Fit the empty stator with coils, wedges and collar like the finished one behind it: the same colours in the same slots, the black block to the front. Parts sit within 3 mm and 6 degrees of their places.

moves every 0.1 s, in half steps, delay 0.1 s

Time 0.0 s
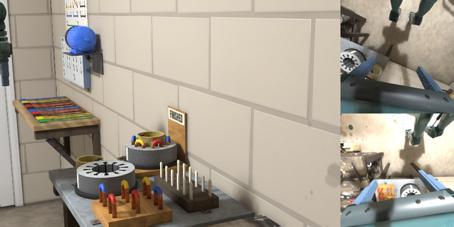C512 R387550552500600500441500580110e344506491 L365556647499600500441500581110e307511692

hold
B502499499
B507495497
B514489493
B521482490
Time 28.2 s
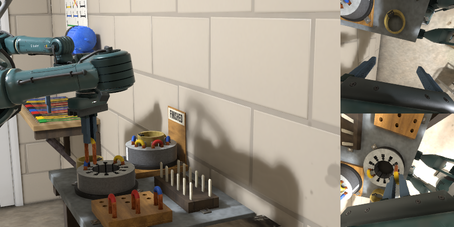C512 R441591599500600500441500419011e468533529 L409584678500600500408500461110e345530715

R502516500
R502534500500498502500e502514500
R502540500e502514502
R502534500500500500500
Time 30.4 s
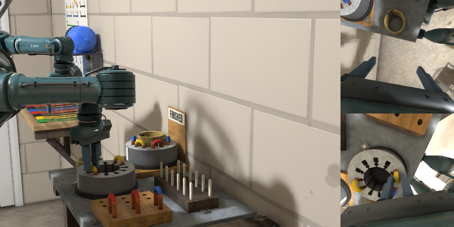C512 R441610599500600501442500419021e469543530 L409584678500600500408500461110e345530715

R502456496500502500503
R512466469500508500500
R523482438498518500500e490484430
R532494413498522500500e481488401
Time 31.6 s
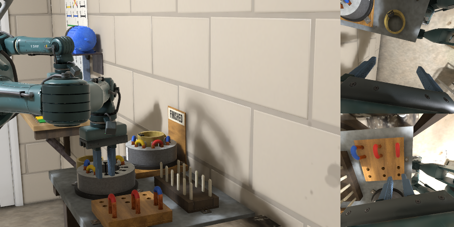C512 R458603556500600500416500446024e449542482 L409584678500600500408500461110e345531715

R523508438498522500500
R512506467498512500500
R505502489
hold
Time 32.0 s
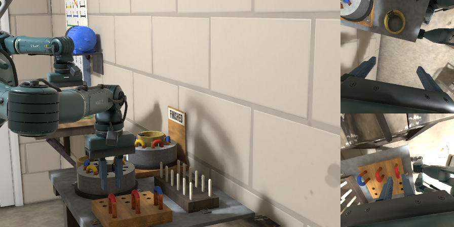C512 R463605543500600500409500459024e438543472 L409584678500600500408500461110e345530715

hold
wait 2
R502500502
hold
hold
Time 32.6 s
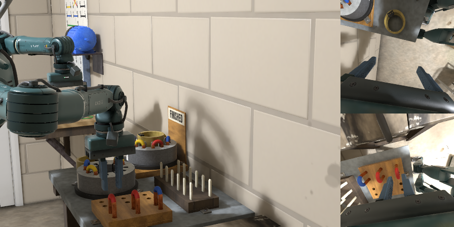C512 R463605543500600500409500458024e439543472 L409584678500600500408500461110e345530715

hold
R498518500500502500500
R496536500
R496536498
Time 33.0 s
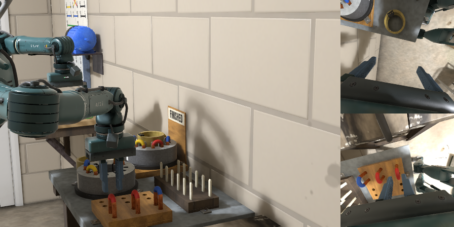C512 R462607543500600500409500459024e439543472 L409584678500600500408500461110e345530715

R500524498
R500514500
hold
hold
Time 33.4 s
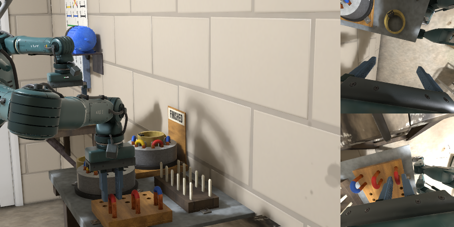C512 R462612543500600500409500459024e439544473 L409584678500600500408500461110e345530715

R500498500500500500476
hold
hold
hold
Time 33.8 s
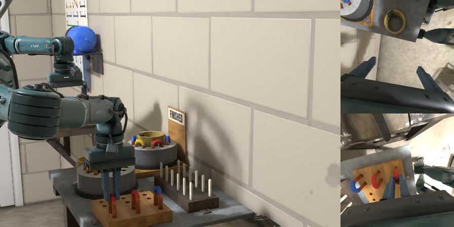C512 R462612543500600500409500459012e439544473 L409584678500600500408500461110e345530715

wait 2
R500498500
R500486500
R500470500
R500448500
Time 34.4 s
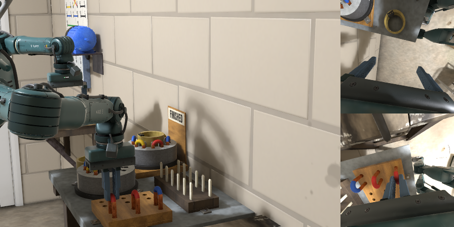C512 R462611543500600500409500459011e439544473 L409584678500600500408500461110e345530715

R500432502500502500500
R500434504500514500500
R499448510500528500500
R497458522500536500500
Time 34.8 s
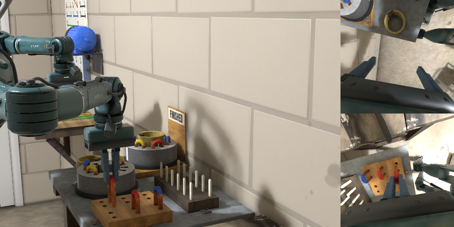C512 R462598543500600500407500463011e438542472 L409584678500600500408500461110e345530715

R496462534500538500500
R495468546500540500500e537478532
R494474552500540500500e540478537
R494482554500540500500e540476541
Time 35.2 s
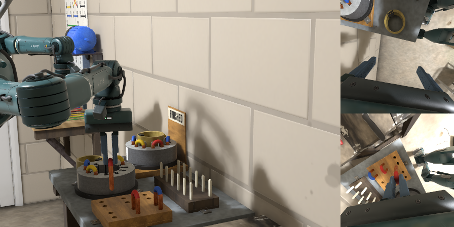C512 R461590550500600500401500490011e444539477 L409584678500600500408500461110e345530715

R494488554500540502500
R494492556502540500500
R494494556502540500500
R492496555500540500500
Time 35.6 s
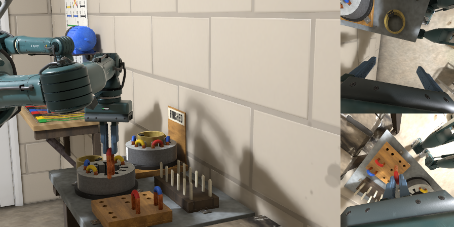C512 R460587563500600500403500522011e454534489 L409584678500600500408500461110e345530715

R494498556500540500500
R494500556500540500500
R494502556500540500500
R494504556500540500500
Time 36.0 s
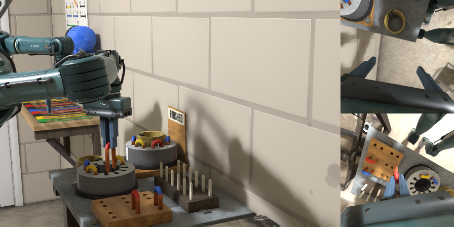C512 R459587573500600499411500546011e459532498 L409584678500600500408500461110e345530715

R494504556500540500500
R494506556502540500500e518488556
R492506555502540498500
R492508553500540498500
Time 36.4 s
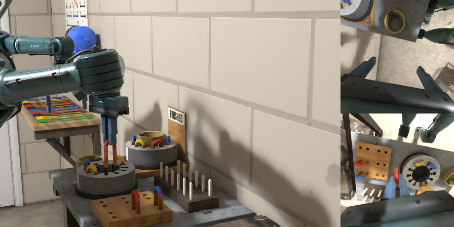C512 R457588585500600499429500570011e464530510 L409584678500600500408500461110e345530715

R494508552500538500500
R495508544500536500500
R496506534500532500500
R498502518502520500500
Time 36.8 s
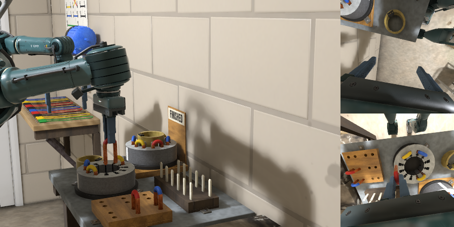C512 R456590596500600499451501587011e467529522 L409584678500600500408500461110e345530715

R499500506
hold
hold
R502518500
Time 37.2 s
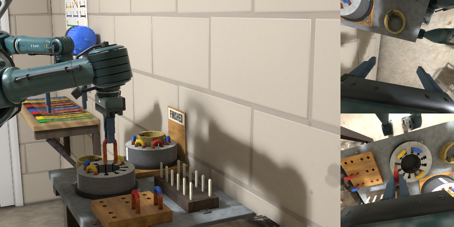C512 R455590598500600500459500591011e467529524 L409584678500600500408500461110e345530715

R502538500
R502544500
R502536500e502510504
R500534500
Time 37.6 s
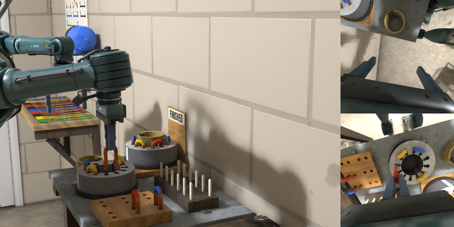C512 R456597598500600500459500591011e468533524 L410584678500600500408500461110e345530715

R500538500
R498544498
R500546498
R500538500
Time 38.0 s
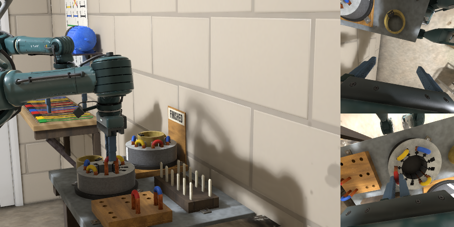C512 R456605598500600500459500591011e468536525 L409584678500600500408500461110e345530715

R500530500
R500516500
hold
hold
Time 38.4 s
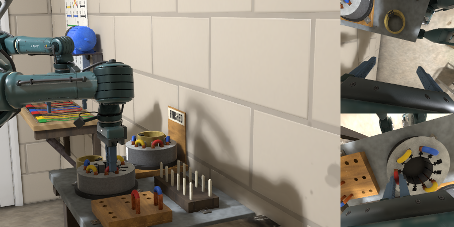C512 R456611598500600500459500591012e469539525 L409584678500600500408500461110e345530715

R500504500498500500510
hold
hold
hold
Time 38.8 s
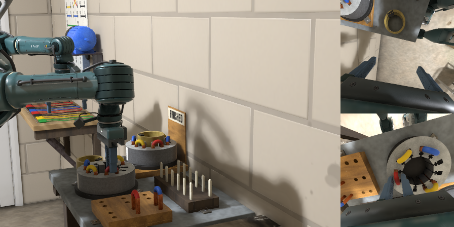C512 R456611598500600499459501591021e469539526 L409584678500600500408500461110e345530715

R500490500
R500476500
R500462500
R500456500
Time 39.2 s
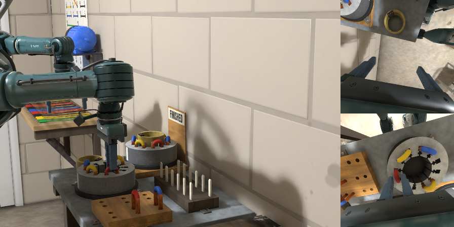C512 R456608598500600499459501591021e468538526 L409584678500600500408500461110e345530715

R503460492500508500503e495472487
R508474479500522500500
R514488467500532500500
R517496460500538500500
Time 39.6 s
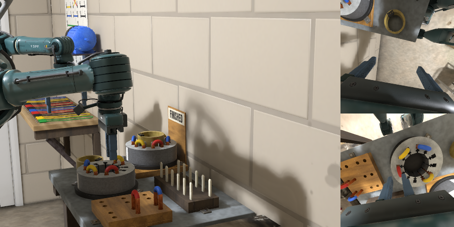C512 R457601595500600499468501595024e468534523 L409584678500600500408500461110e345530715

R517498456500540500500
R519500454500540500500
R519502454500540500500
R519502454500540500500
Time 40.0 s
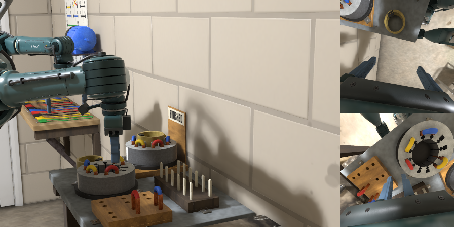C512 R461601586500600500497500600024e466534513 L409584678500600500408500461110e345530715

R519502454500540500500
R517504456500538500500
R517504456498538500500
R519504454498540500500e481498458
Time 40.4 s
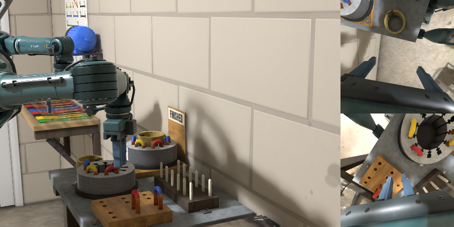C512 R465602577500600500525500597024e462535503 L409584678500600500408500461110e345530715

R519504454500540500500
R519504456500540500500
R519504456500540500500
R519504456500540500500
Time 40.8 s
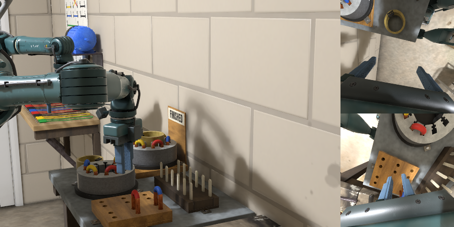C512 R469602567500600500553500585024e458536495 L409584678500600500408500461110e345530715

R517506456500538500500
R517506456498538500500
R519506456498540500500
R519506454500540500500
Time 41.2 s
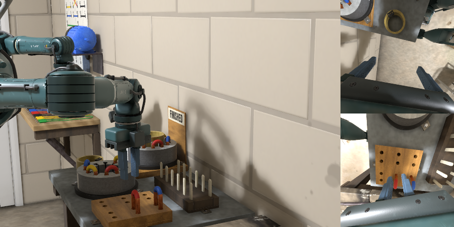C512 R473603558500600499575501567024e453538487 L409584678500600500408500461110e345530715

R517506460500538500500
R514506467500536500500
R508504479500526500500
hold
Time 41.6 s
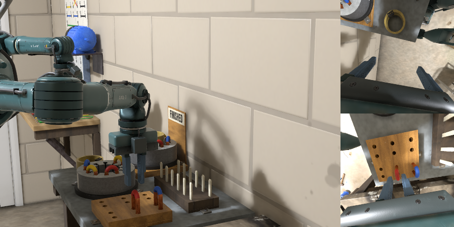C512 R476605550500600500590500544024e448540481 L409584678500600500408500461110e345530715

hold
R500500502498500500500
hold
hold
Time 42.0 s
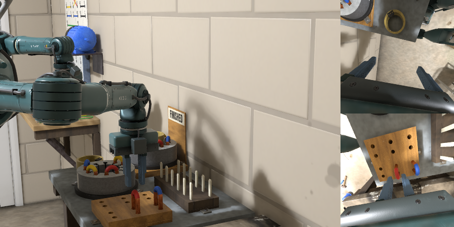C512 R476605549500600499591501541024e448540481 L409584678500600500408500461110e345530715

R500520500e500500498
R500536500502500500500e504502504
R500536500
R500526500
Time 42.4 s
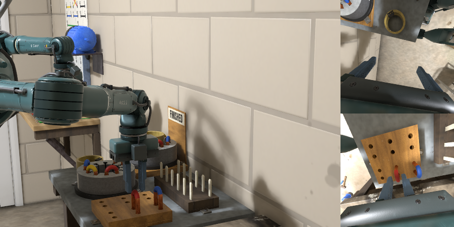C512 R476610549499600500591501541024e448540481 L409584678500600500408500461110e345530715

hold
R500504500
hold
R500500500500500498476
hold
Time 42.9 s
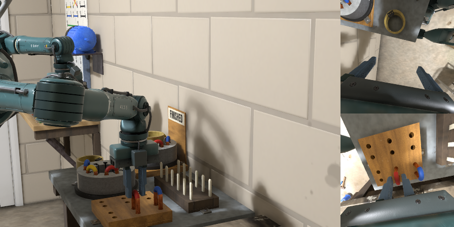C512 R476612549500600500591500541024e448541481 L409584678500600500408500461110e345530715

R500500500500500500500
hold
hold
hold
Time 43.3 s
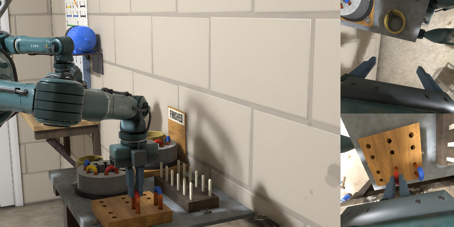C512 R476612549500600500591500541011e448541481 L409584678500600500408500461110e345530715

R500492500
R500480500
R500458500
R500438500
R497428506500492500500
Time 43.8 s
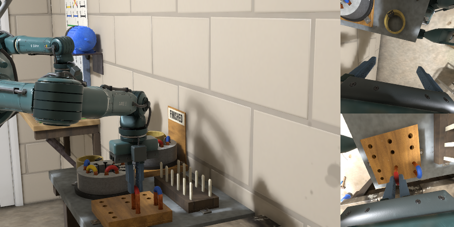C512 R476608549500600500591500541011e448540481 L409584678500600500408500461110e345530715

R494434515500478500500
R486446533500468500500
R480456550500462500500e526474535
R473466563500460500500e533474546
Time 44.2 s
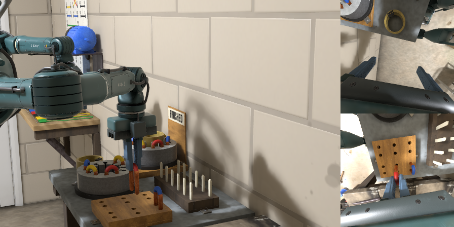C512 R475594553500600500585500553011e449537482 L409584678500600500408500461110e345530715

R470474569500460500500e536476554
R470482571500460502500e536478556
R469488573500460500500
R469492573500462500500
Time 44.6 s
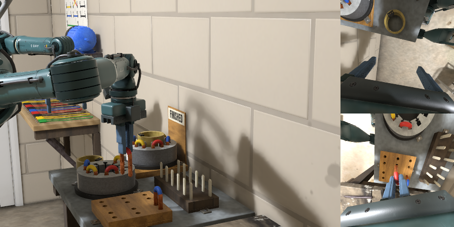C512 R468588568500600499563501578011e458530496 L409584678500600500408500461110e345530715

R469496573502462500500
R469496573502460500500
R467498573500460500500
R467500573500460500500e521488577
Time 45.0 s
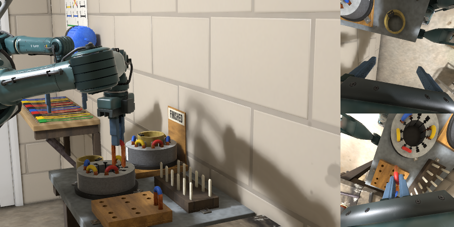C512 R462587582500600500541500591011e463529507 L409584678500600500408500461110e345530715

R469502573500460500500e517490576
R469504573500460500500e513494578
R469504573502462500500e509500578
R469504573502462500500e505500577
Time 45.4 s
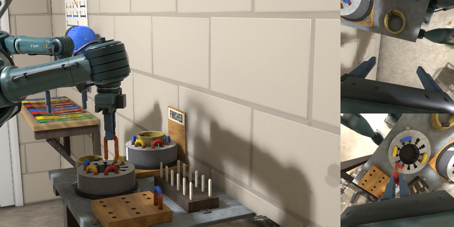C512 R455588597500600499513501599011e466527523 L409584678500600500408500461110e345530715

R469506573500460500500
R467508573500460500500
R469508573500460500500
R472508565502462500500
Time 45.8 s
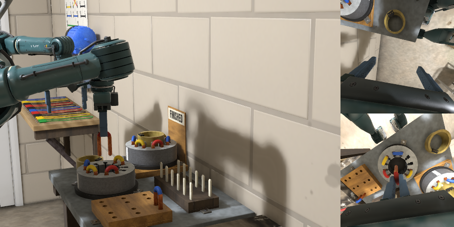C512 R449589613500600499484501599011e467528540 L409584678500600500408500461110e345530715

R478506552502464500500
R486504533500474500500
hold
R498500502
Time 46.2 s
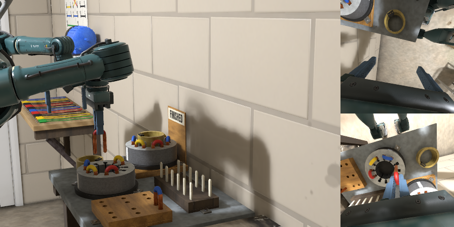C512 R444591624500600499459501591011e465530553 L409584678500600500408500461110e345530715

R500500500502500500500
hold
hold
R502516500
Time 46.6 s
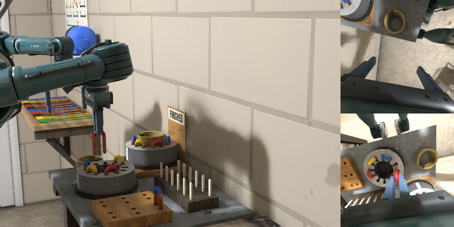C512 R444591624500600500459500591011e466530552 L409584678500600500408500461110e345530715

R504534500500500502500
R502540500e501516506
R500536500
R500536500
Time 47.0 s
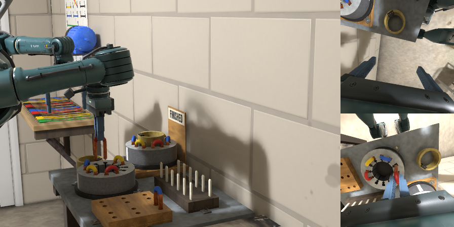C512 R444596624499600500459500591011e466533553 L410584678500600500408500461110e345530715

R500538500
R500542500
R500546498
R500540500
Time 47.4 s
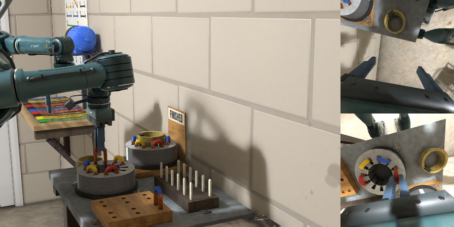C512 R444605624499600500459500591011e466537553 L409584678500600500408500461110e345530715

R500530500
R500514500
hold
hold
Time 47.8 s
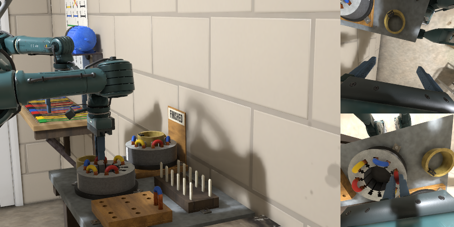C512 R444610624499600500459500591011e466540554 L409584678500600500408500461110e345530715

R500506500498500500510
hold
R500504500
hold
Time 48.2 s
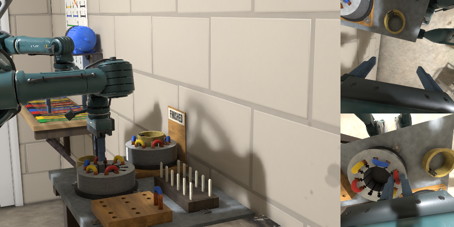C512 R444611624500600499459500591022e466541554 L409584678500600500408500461110e345530715

R500496498
R500484500
R502470500
R500458500
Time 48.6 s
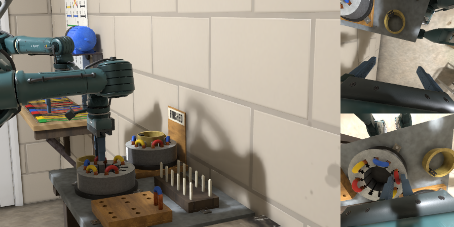C512 R444610624500600499459500591021e466540554 L409584678500600500408500461110e345530715

R502456496500496500503e499470494
R512468481500484500500
R526482463500472500500
R536492446500464500500
